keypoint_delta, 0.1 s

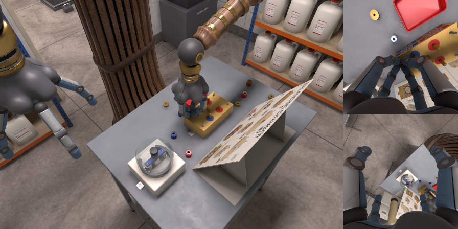R -309 444 339, 0 100 0, 72 0 69, 195, tips 0 -110 179, 109 0 179, 0 109 179, -109 0 179. L 38 724 602, 0 100 0, 55 0 83, 13, tips 0 16 179, 16 0 178, 1 -16 179, -16 0 179. Base. Camera 816, -4 78 63, 100 5 0

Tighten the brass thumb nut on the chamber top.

R500500500t500500500i500500500m500500500 L499503500499500497503500505t500499500i498500500m500501500r497498501 B500500500
